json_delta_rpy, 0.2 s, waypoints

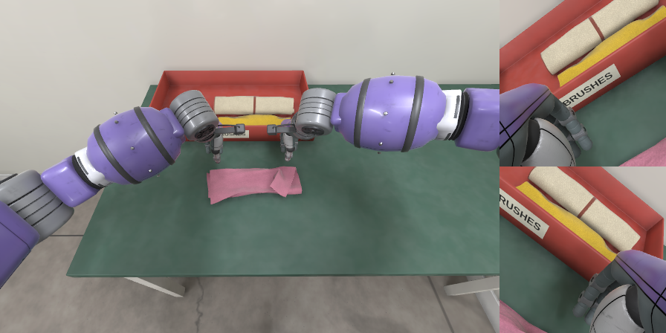R 534 -104 73, -13 -1 -99, 99 6 -13, 20, tips 15 29 125, 21 64 125, 4 64 126, -13 65 122. L 527 90 73, -14 -1 -99, -99 -6 14, 20, tips 15 -29 124, 21 -65 125, 4 -65 125, -13 -65 122. Base. Head 0 54. Camera 140 0 549, 59 0 -81, 0 -100 0

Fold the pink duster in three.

{"right": {"position": {"x": 0.2, "y": -0.2, "z": -0.1}, "rotation": {"roll": 0.0, "pitch": 0.1, "yaw": 0.0}, "grip": 0.25, "thumb": {"thumb_x": 0.0, "thumb_y": -3.0, "thumb_z": 0.0}, "index": {"index_x": 0.0, "index_y": 3.0, "index_z": 0.0}, "middle": {"middle_x": 0.0, "middle_y": 3.0, "middle_z": 0.0}, "ring": {"ring_x": 0.0, "ring_y": 3.0, "ring_z": 0.0}}, "left": {"position": {"x": 0.1, "y": -0.3, "z": -0.3}, "rotation": {"roll": 0.0, "pitch": 0.1, "yaw": 0.0}, "grip": 0.22, "thumb": {"thumb_x": 0.2, "thumb_y": 0.3, "thumb_z": 0.5}, "index": {"index_x": 0.2, "index_y": -0.1, "index_z": 0.3}, "middle": {"middle_x": 0.3, "middle_y": -0.7, "middle_z": -0.1}, "ring": {"ring_x": 0.0, "ring_y": -0.1, "ring_z": 0.0}}, "base": {"forward": 0.1, "left": 0.0, "turn_left": 0.0}, "head": {"pan": -0.1, "tilt": 0.0}}
